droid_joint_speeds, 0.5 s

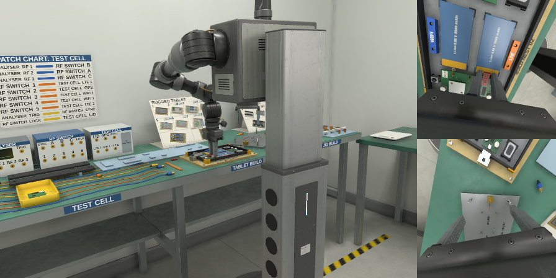R joints 98 34 -119 107 -65 -1 -152, 492 -258 142, 0 0 -100, 72 69 0, 100. L joints 79 2 -115 103 -68 -17 -75, 379 34 35, 0 0 -100, -100 -7 0, 19. Torso joints 812. Base. Camera -915 798 434, 85 -49 -21, -50 -86 -4

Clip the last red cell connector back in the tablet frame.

[0.00, -0.01, 0.00, 0.00, 0.00, 0.00, 0.00, 0.09, 0.18, 0.24, 0.08, 0.11, -0.03, 0.15, -0.14, 0.79, 0.000, 0.000, 0.000, 0.000]
